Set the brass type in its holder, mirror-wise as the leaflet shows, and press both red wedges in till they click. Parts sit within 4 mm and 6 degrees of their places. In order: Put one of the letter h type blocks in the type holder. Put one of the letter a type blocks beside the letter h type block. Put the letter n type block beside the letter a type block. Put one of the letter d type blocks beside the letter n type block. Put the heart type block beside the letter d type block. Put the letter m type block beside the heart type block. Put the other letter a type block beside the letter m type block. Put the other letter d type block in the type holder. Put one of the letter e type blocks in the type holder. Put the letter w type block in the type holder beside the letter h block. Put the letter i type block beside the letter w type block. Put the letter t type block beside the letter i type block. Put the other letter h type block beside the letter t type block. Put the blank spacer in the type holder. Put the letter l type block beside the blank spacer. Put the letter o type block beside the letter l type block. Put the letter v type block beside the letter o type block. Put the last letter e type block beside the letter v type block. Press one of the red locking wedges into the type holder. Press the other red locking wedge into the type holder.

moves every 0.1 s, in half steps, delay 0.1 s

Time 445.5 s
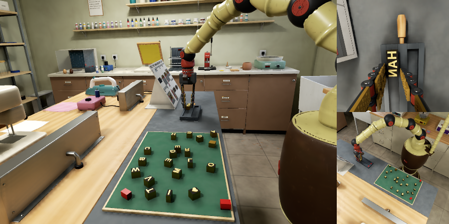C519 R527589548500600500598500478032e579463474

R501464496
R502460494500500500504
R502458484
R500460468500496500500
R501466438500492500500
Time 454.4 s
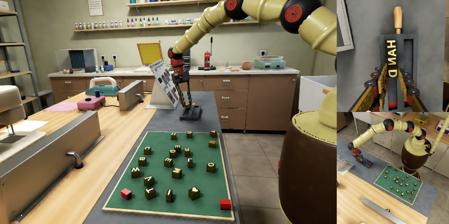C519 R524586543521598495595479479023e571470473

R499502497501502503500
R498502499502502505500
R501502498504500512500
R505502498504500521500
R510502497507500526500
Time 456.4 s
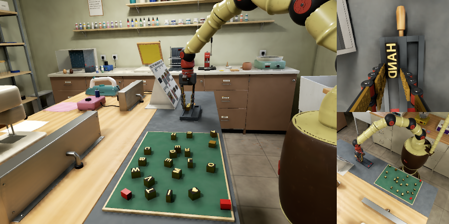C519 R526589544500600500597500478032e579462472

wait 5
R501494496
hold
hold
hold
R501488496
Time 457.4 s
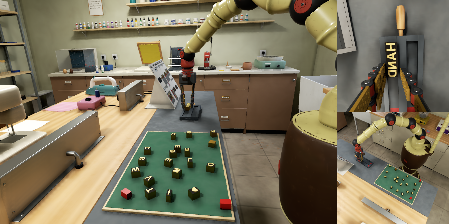C519 R526589544500600500597500478032e579462472

R501478496
R501466496
R502460494500500500504
R500458483
R498460467500498500500
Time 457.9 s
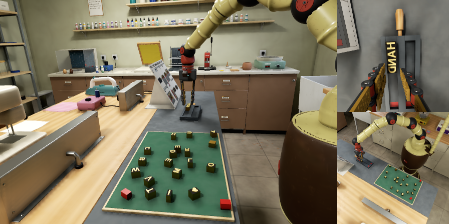C519 R526582543500600500597500478032e580457470

R494466435
R492470406500496500500
R490480380500494500500
R489488366500492500500
R487494359498492499500
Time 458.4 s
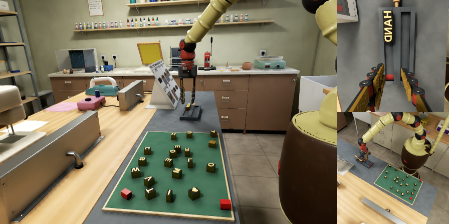C519 R524576519499600501598501482036e581443455

R487496359498490499500
R489498360498488499500
R489496360498488499500
R489498360498488499500
R487498359498486499500
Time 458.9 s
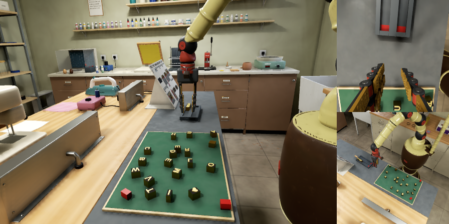C519 R520576486500600501600500491036e582435440

R487498359498484499500
R487496361497482501500
R488498362497482501500
R488498362498480499500
R488498362496480499500
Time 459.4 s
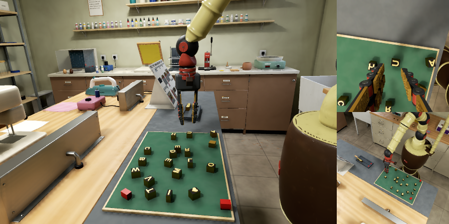C519 R517576450500600502600500506036e582429422

R488498362496480500500
R488498362497478501500
R488496362497476501500
R488500362497476501500
R488504362496478500500
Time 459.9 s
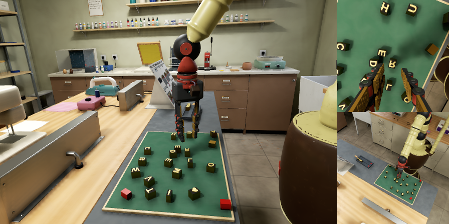C519 R513576414500600502597500525036e582427405

R488508362496478499500
R487512366498478499500
R489514377497480501500
R489514392496482500500
R494512422496488500500
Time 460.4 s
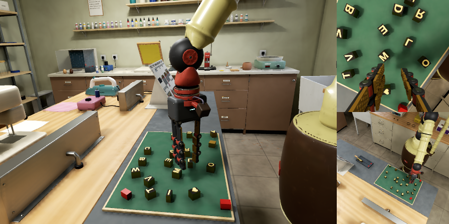C519 R510579380500600502590499543036e578429390

R497512454497492501500
R497506480
hold
hold
hold
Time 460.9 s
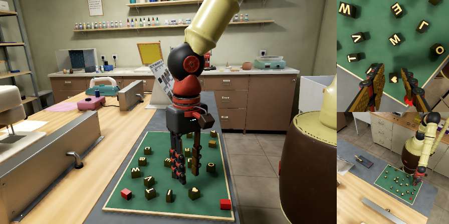C519 R509582371500600501588500548036e576432385

hold
hold
R503498503
hold
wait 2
R512500487
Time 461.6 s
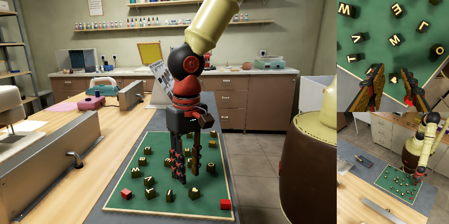C519 R509582371500600500588500548036e575432385

R519506475
R520512471500498500500
R516516476
R510520487
R507524494498500499482
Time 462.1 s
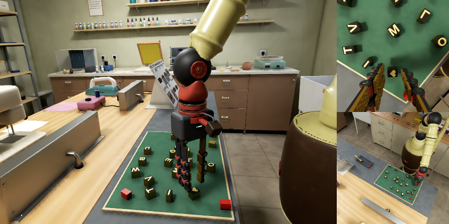C519 R512586366500600501588500548036e575433382

R503518499
R502510501
hold
hold
hold
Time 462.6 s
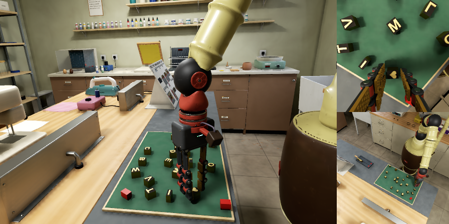C519 R512590365500600500588500548026e573435381

hold
hold
hold
R502486501
R502476501
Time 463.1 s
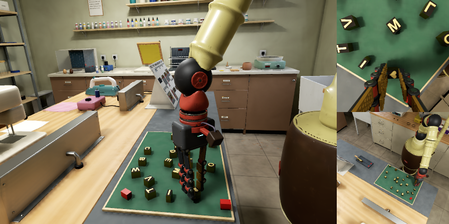C519 R512589365501600500588500548024e573435381

R502460501
R503450503
R503450514500494500500
R504460532500488500500
R507472563500476500500
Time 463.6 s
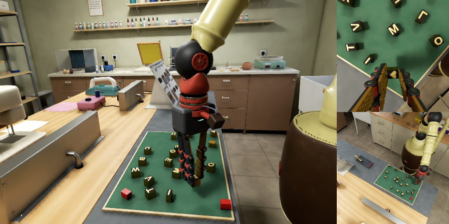C519 R513580367500600500586500551023e578430383

R510478592500466500500
R513484619500458500500
R514488633503454499500
R513492639504452500500
R513496639504450500500
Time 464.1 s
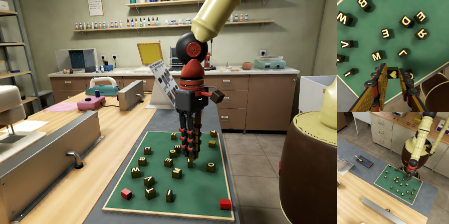C519 R515576394501600499565500576023e583426395

R513498639504450500500
R513498639504450500500
R513496639506450500500
R515496640506450500500
R513496641507448499500
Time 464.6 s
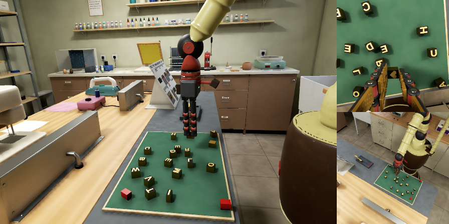C519 R518576434500600502521498598023e584427412

R513498641509448499500
R513498641508446501500
R513496641508444501500
R513494641507444503500
R513496641509444504500
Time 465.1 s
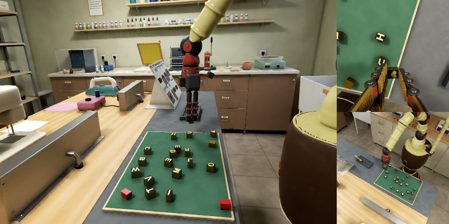C519 R521576466499600506477494597023e584429424

R513496641509442504500
R513498641509440504500
R511500640509438506500
R511502640508438507500
R511504640508438507500
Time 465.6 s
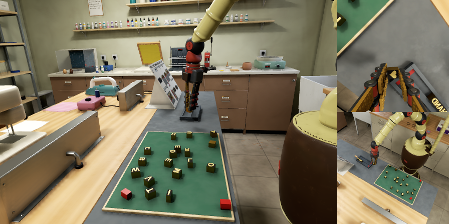C519 R524576506490599508428487568023e586436445

R511508636508436507500
R509510624507440509500
R507512606507448509500
R505512575506464507500
R502508544505478504500
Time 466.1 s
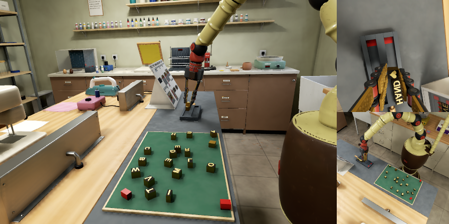C519 R527580534481598505406481529023e588445461

R501502518503488503500
R500496504
R501496498500500500500
hold
hold
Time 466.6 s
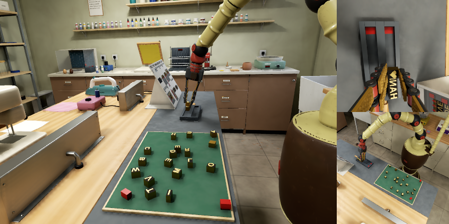C519 R527581538480598505405479522023e588449465

hold
hold
R500494496
R499494493
hold
hold
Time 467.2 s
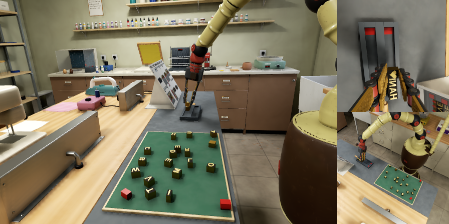C519 R526581538480598505405479522023e588449465

hold
R501508498
R501520498
R501524496
R501516498
R501510496
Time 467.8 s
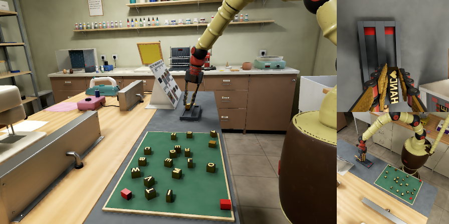C519 R526585538480598504405480522023e587451466

R501506496
R504502495
R506502496500500496500
R501502496497500486500
R499506497494500478500
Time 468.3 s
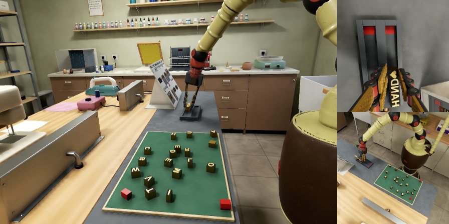C519 R527587538480598505405480522023e587452467

R496508499493500474500
R496508500495500474500
R499502502498500484500
R503498503500500494500
R504498501
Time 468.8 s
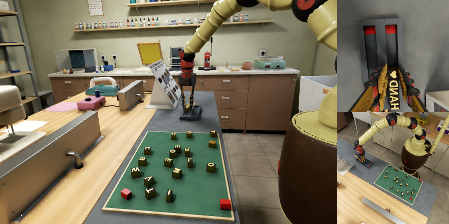C519 R525589539500600500403500522023e579459469

hold
hold
R503498499500500500514
R503498499500500500508
hold
